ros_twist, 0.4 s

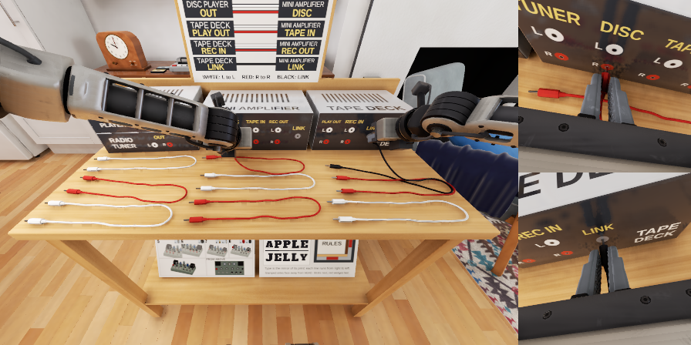R 590 -339 61, 74 -1 -67, -1 -100 0, 11. L 596 65 41, 75 0 -66, 0 -100 -1, 11. Base. Head -1 41. Camera 124 -1 344, 76 -1 -66, -2 -100 0

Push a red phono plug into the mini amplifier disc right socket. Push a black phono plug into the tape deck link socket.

right_twist: {linear: {x: 0.022, y: -0.001, z: -0.001}, angular: {x: 0.00, y: 0.00, z: 0.00}}
right_gripper: {position: 0.000}
left_twist: {linear: {x: 0.022, y: 0.001, z: 0.001}, angular: {x: 0.00, y: 0.00, z: 0.00}}
left_gripper: {position: 0.000}
cmd_vel: {linear: {x: 0.000, y: 0.000}, angular: {z: 0.000}}
head: {pan: 0.00, tilt: 0.00}
